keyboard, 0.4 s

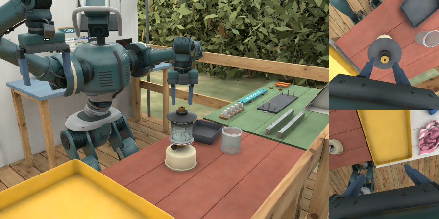R -330 203 783, 0 100 0, -66 0 -75, 110. L 65 359 1015, 0 100 -1, 100 0 5, 50. Base. Camera 632, 0 36 93, 100 0 0

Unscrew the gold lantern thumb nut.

L> f12 w2 x14
